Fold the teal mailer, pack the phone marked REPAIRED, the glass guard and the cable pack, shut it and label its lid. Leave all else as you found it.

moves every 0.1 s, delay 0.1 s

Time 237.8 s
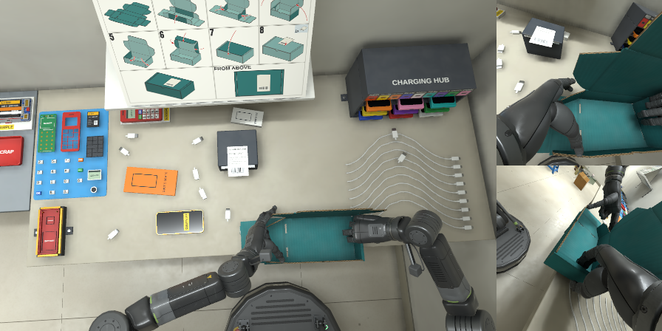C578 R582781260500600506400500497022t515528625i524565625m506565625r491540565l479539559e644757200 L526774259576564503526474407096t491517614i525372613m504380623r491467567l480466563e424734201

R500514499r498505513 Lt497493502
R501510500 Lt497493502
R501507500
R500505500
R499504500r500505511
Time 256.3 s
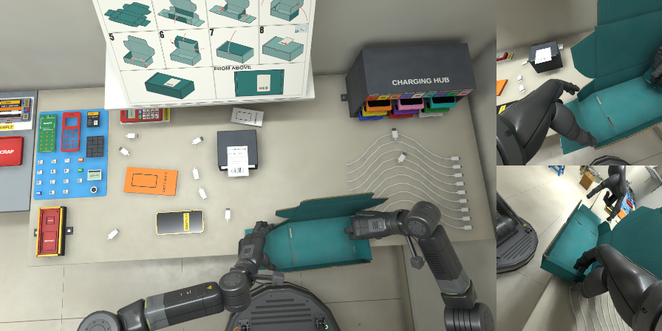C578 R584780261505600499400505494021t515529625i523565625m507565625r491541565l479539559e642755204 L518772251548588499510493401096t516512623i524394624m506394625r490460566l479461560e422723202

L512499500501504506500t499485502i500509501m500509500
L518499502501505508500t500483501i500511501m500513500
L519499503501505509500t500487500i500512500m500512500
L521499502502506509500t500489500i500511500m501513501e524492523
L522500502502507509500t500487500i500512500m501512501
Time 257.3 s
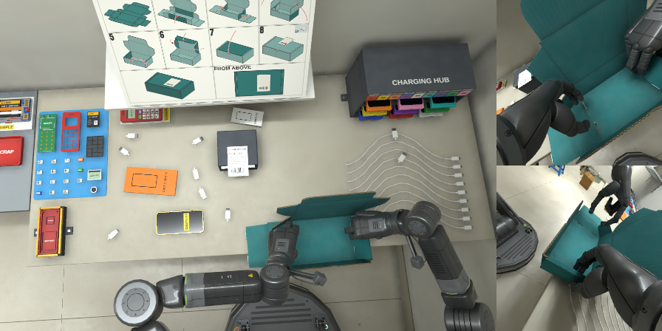C578 R584780261505600499400505494023t515527625i523565625m507565625r491541565l479539559e642755204 L535773254522597496492498400042t515482624i523425626m506425626r490460566l479461560e442719219

L525502503502508511500t500499500
L524504503502508511500t501491498i500506499m500505498r500500498l500499498e535492515
L523506503502507510500t500499500i500501500m500501500r500500499l500500499e534492513
L520507503502506508500m500499500
L517509502502505507500r500500501
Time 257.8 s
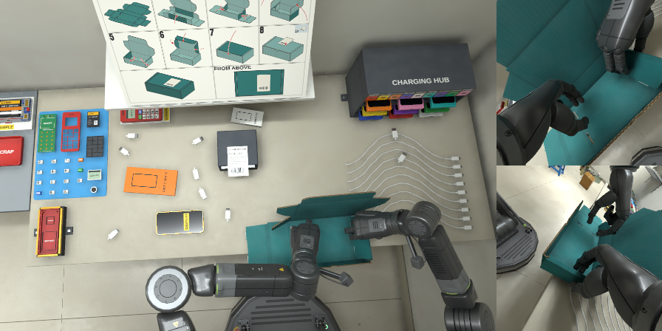C578 R584780261505600499400505494023t515527625i523565625m507565625r491540565l479539559e642755204 L546775256504600497481498402032t515476624i523430625m506430625r490460565l478461559e458716227

L513511501
L511513501i500499500
L508514501500500500500
L506513501
L504512499
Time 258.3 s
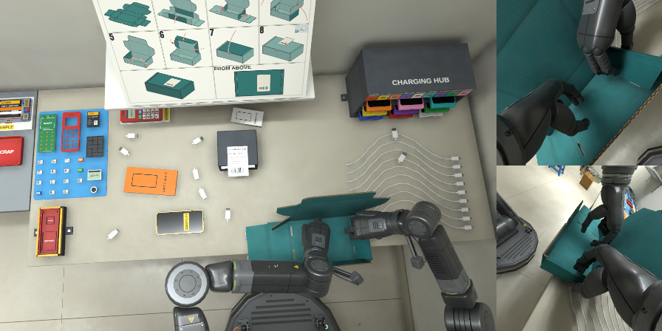C578 R584780261505600499400505494023t515527625i523565625m507565625r491541565l479539559e642755204 L552782257499600498477498403037t515479624i523427626m506427625r490460566l478461559e468719229

L501511499
L499510499
L498509499
L499505500
hold
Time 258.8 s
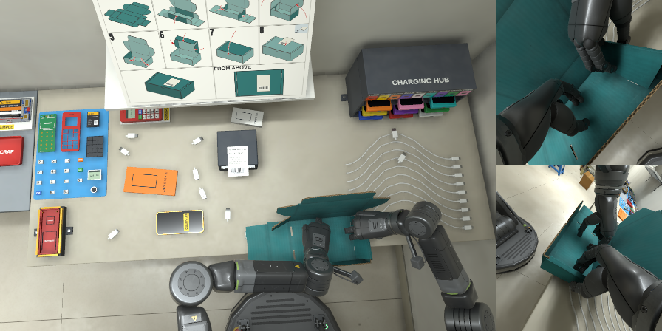C578 R584780261505600499400505494023t515527625i523565625m507565625r491541565l479539559e642755204 L552786257499600499477499403036t515479624i523428625m506428625r490460566l478461559e469721229

L498504500499501500500
L498504500499502501500
L498504502499503501500i501498501
L498504503499503501500i501497501
L498504503499503500500t500499500i501496501m500498501
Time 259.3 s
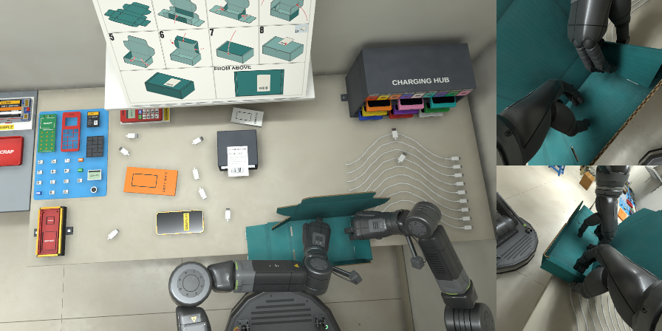C578 R584780261505600499400505494023t515527625i523565625m507565625r491540565l479539559e642755204 L552786258499600499475499403035t515480624i523431625m506428625r490460566l478461559e468721229

L498504502500503500500i501494501
Lt499498500i501493501
R499499500 Li501492501m500497501
Lm500497501
Li501493501
Lt498497499i501493501m500497501
Rt501500500i498506500m501506500r499499496l500499497 Li501493501m500496501
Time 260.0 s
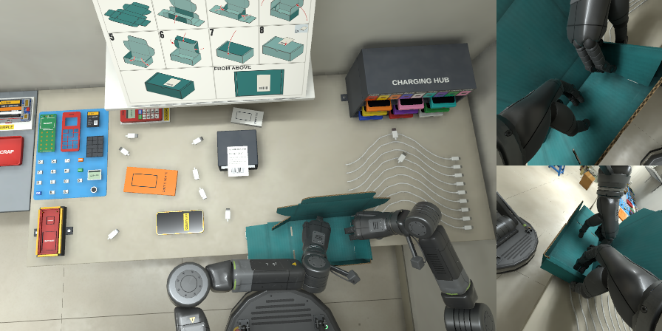C578 R584780261505600499400505494023t515527625i523565625m507565625r491541565l479539559e642755204 L553786258500600499472499404037t516480625i524429625m506428625r490460566l478461559e467721229

Rt500501500m501505499 Lt498497499
Rt500501500i498506500m501505499r500498496 Lt500499500i501492501
Rt500501500i499507500m501505499r500498497l501499498 Lt501501500
Ri499507500m501506500r500498497 Lt501502501
Rt500501500i500507500m500507500r500499498 Li500492502
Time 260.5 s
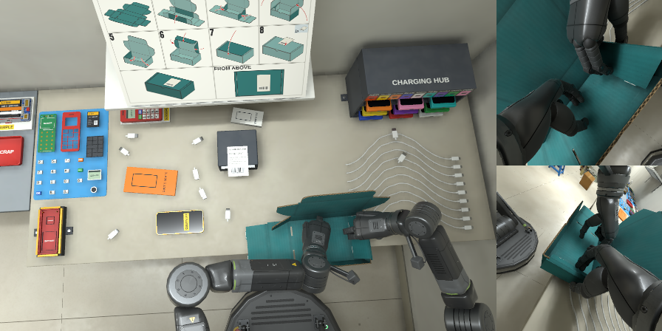C578 R584780261505600499400505494032t515527625i521574626m508573624r490538560l479538555e642755204 L552786258500600500471500404034t514477624i524429625m506428625r490460566l478461559e467721229

Ri500505500m500509501 Li500492502m501496502
Li500492501
hold
Rm500498501
L498505500
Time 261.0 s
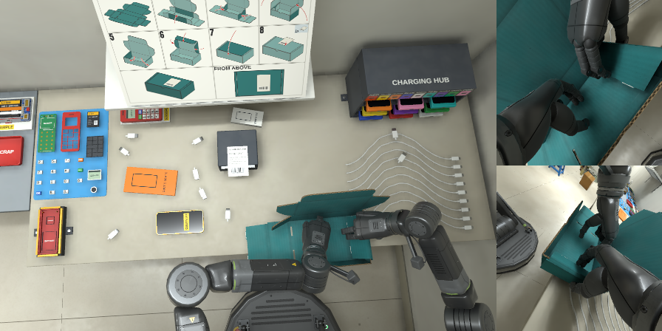C578 R584780261505600499400505494040t515527625i521580626m508582625r490538559l479538554e642755204 L552786259500600500471500404038t515479625i524425626m507427626r490460566l478461559e467721229

Ri499500499m500497500 Le502498500
Rm500497499 Li500496501m500498501
Rm500496499 Li500497501
Ri500500501m500496499 Lt500499499
Li500497500
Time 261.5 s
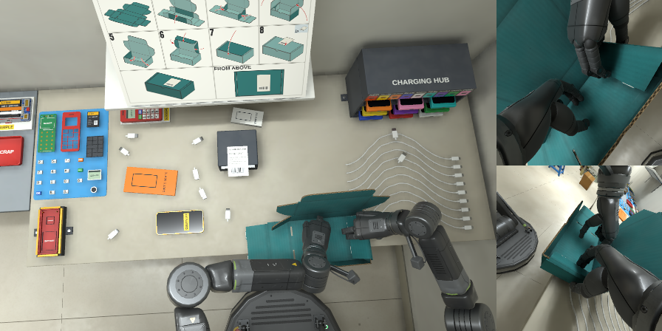C578 R584780261505600499400505494038t515526625i521580625m508580625r490538559l479538554e642755204 L553786259500600500472500404038t515479625i524425626m507427626r490460566l478461559e468720229

R499499501 Li500498500m500498500
R498499501
hold
Li500499500
hold
Lt500501501
R499499499500500501500 Li500500501m499498501
R499500496501498503500 Lt500498500i500501500m500501500
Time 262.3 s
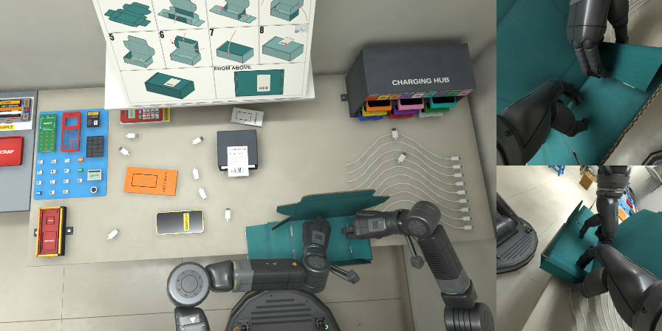C578 R584780261505600499400505494037t515526625i521579626m508578625r490538559l479538554e642755204 L553786259500600500472500404037t515478624i524426625m507427625r490460566l478461559e467720229

R499501493501497505500 Lt500493499i500504499m500504499r500500498l501499499
R500503493501498507500 Lt501491498i500505499m500505499r500500497l501499497
R500503496500499507500m500502501 Lt500494499i500504500m500503500
R500504499500500505500m500504502 L498504499499500501500t500497500r500500497
R499505499m501505502 Lt499507502i500500501m500496501r500500502l500500502
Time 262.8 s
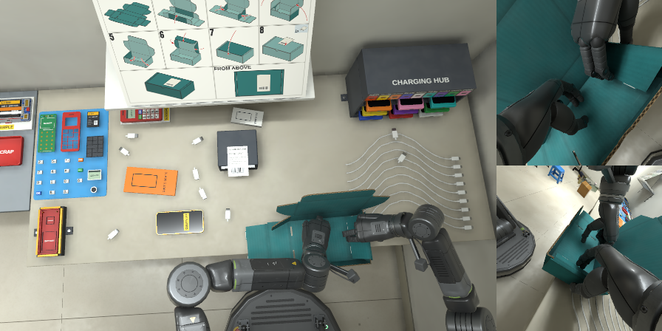C578 R584781259497600500400497491038t514525625i521579626m508578625r490538559l479538554e643757201 L553786259500600500472500404027t516472623i524428625m506431625r490460563l479460557e467720229

R499506499m501505501 Lt500507501r500500502l500501503
R499508499i500501499m501501499r499500500 Li499499500
R499509499m500498499 Lt500505500r500500502
R499510499i500501499r499499502 Li499500500
R500509499498500500500m500497499r500499503
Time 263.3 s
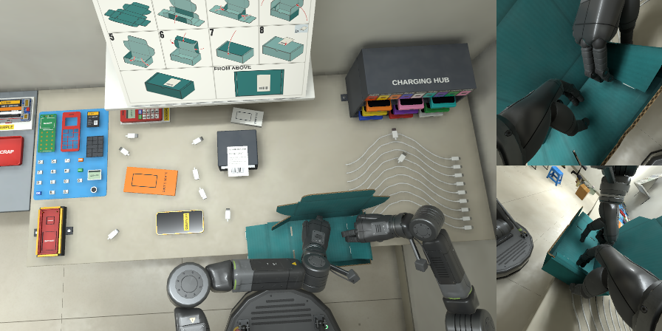C578 R584782259495600501401495491042t514524626i521580625m508582626r490538556l479538554e643757200 L552786259500600500472500404036t515478624i524427625m506428625r490460565l479461559e468720229

R500509499i500500501r501499505
Rm500498500
Rr501500506
Lm500499500
Rm500498500 Li499501500
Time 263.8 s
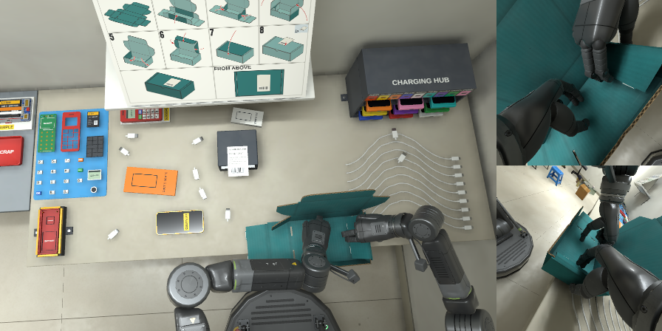C578 R584782259495600501401495491042t515523626i521580626m508580625r491538556l479538554e643757200 L552786259500600500472500404037t515479624i524427625m506428625r490460566l479461559e468720229

hold
R500507498r499498504 L498505499
R499503498498500501500m500498499r498498505 L498507499i500502501
R499500498498500503500r497499506
R498499498498500504500r498499507 Lm501498501
R497500499498500504500m499499499r499500507 Lt500499501
R496503499r500500506 L497508498
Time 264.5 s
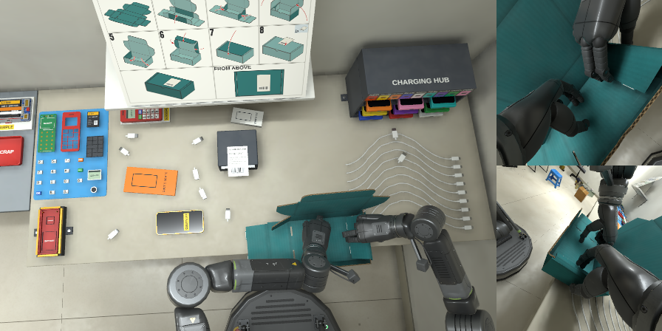C578 R583781259492600501401492491041t514523626i521580626m508579625r489538558l478537555e643758199 L553786259500600500472500404037t515480624i523428626m506428625r490460566l479461559e468721229

R497506499
R497509499499500499500
R497511499499500498500m502502502r503500497 Lt500499500
R497513499498500498500m502501502r503500496 Li500500499m499499500
R498514499498500498500m503501502r503500496
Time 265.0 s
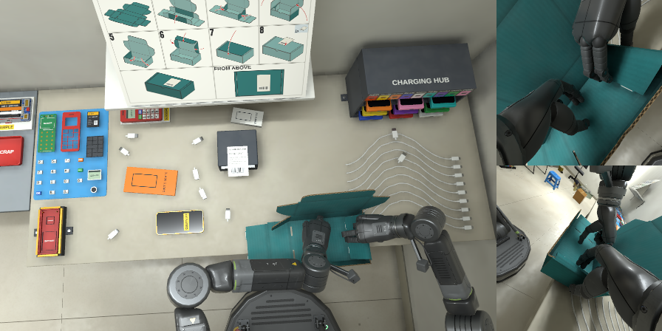C578 R583782259490600501401491491043t514521626i521580626m507579624r489538559l478537554e643758199 L553785259500600500472500404037t515479625i523428626m507427626r490460566l479461559e468720229

R498512499r502499501 Lt501499499
R499510498498500499500m500499500r500499506
Rm499499499r499499507 Lm499501500
hold
hold
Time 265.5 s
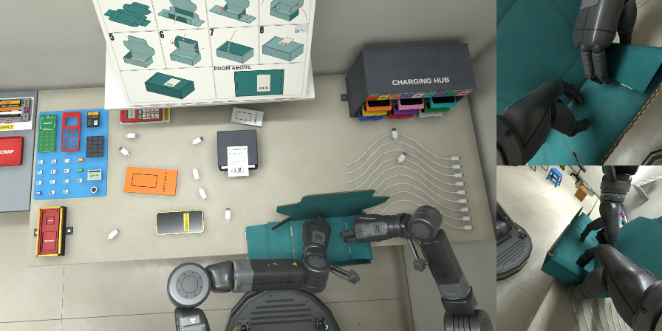C578 R583783259493600501401493491045t514520626i521580626m509580626r491539553l479538554e643758200 L553786259500600500471500404037t515479624i523428625m506426625r490460566l479461559e468720229

Rm499499499r499499507
Rm499498499r498499507
Rm499497499 Li501500501m500502501
Ri500500499r498499507
R500503499498500499500m500496499
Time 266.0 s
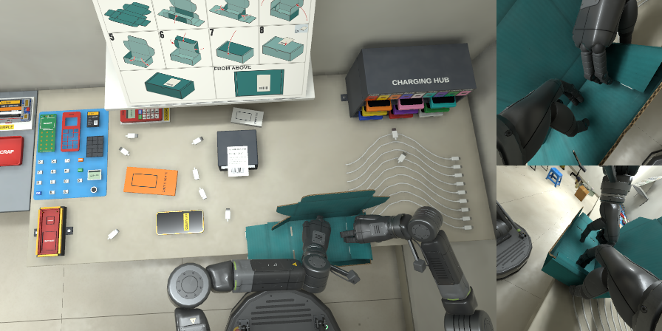C578 R583783259493600502401493491045t514520626i521580626m507580625r489539553l479538555e643758199 L553786259500600500471500404037t515479624i524428625m506427625r490460566l479461559e468720229

R501497499498500497500m501496499r500499507
R501493500498500493500 Li500498500
R500491500499501488500m501501500r502499505
R498490500500501485500m500502501r502499504
R497488500501500484500m500503502r501500500 Lt501498501i501497501
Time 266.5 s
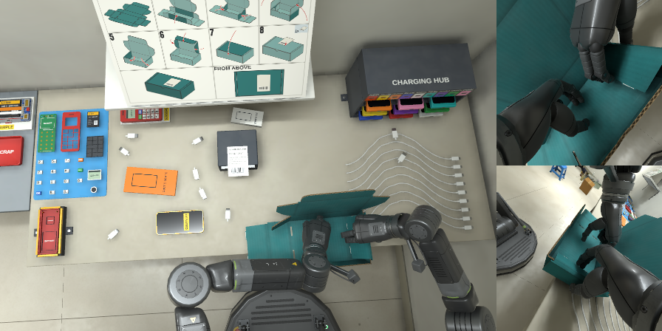C578 R584781259504600501400504491041t514524626i521580625m508579625r490538560l479537555e643756202 L553786259500600500471500404036t515479624i524429625m506428625r490460566l479461559e468720229

R496489500501500485500
R496490500501500487500m500499501 Lt500498501
R497494500501500492500m499495500r499500499 Li500497500
R498496500 Lt500499500i500496500
R499498500500500499500
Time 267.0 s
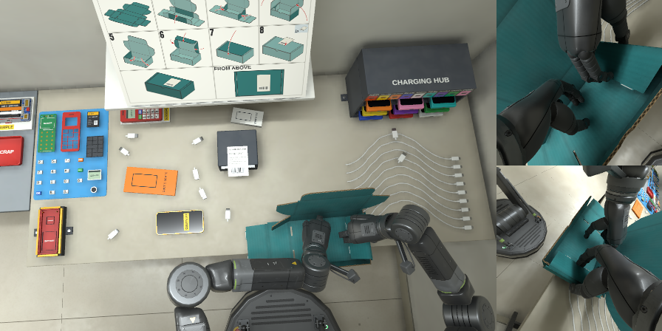C578 R583777259524597503403524491044t515523626i521580625m508584627r490537560l479538554e640752208 L553786259500600499471499404036t516479625i524428625m506428625r490460566l479461559e468720229

Lm499500500
Rm500495498
R500498500t500505499i502495501m499496498r500503507l500501505 Lt500499499i500498501
R501498500i502490501
R502498500i502499500m498497498
